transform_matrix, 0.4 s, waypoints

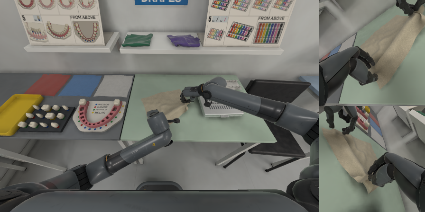R 597 -166 862, 17 -1 -99, 43 90 7, 0, tips 17 43 121, 24 57 124, 6 55 123, -14 43 57. L 466 18 824, 1 -1 -100, -96 -29 -1, 28, tips 17 -25 123, 25 -69 125, 6 -69 124, -13 -40 67. Base. Head 0 52. Camera 125 0 1420, 61 0 -79, 0 -100 0
right matrix: -0.886 0.433 0.167 0.597 0.438 0.899 -0.008 -0.166 -0.153 0.066 -0.986 0.862; gripper: 0.000; thumb: 0.017 0.043 0.121; index: 0.024 0.057 0.124; middle: 0.006 0.055 0.123; ring: -0.014 0.043 0.057
left matrix: 0.291 -0.957 0.011 0.466 -0.957 -0.291 -0.015 0.018 0.017 -0.006 -1.000 0.824; gripper: 0.028; thumb: 0.017 -0.025 0.123; index: 0.025 -0.069 0.125; middle: 0.006 -0.069 0.124; ring: -0.013 -0.040 0.067
base: 0.000 0.000 0.000
head: 0.001 0.909

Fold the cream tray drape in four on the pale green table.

right matrix: -0.886 0.433 0.167 0.597 0.438 0.899 -0.008 -0.167 -0.153 0.066 -0.986 0.862; thumb: 0.018 0.053 0.117; index: 0.023 0.050 0.122; middle: 0.006 0.050 0.121; ring: -0.013 0.043 0.057
left matrix: 0.486 -0.874 0.006 0.465 -0.874 -0.486 -0.015 0.021 0.016 0.002 -1.000 0.819; gripper: 0.044; thumb: 0.017 -0.017 0.123; index: 0.026 -0.077 0.125; middle: 0.006 -0.077 0.124; ring: -0.013 -0.040 0.066
